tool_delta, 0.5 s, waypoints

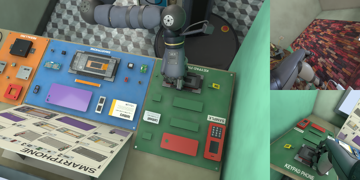R 67 790 331, 24 97 -10, -28 -3 -96, 4, tips 19 34 103, 19 63 104, 6 43 72, -10 40 64, -21 39 58. L 523 518 319, -40 -5 -91, -86 36 36, 96, tips 15 12 123, 21 -106 124, 4 -106 125, -13 -107 122, -28 -104 102. Camera 804, -12 93 36, 99 13 0

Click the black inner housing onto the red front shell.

R493498524503498501496t499504501i500494502m500500494r500500494l501501495 L499500504500500500500
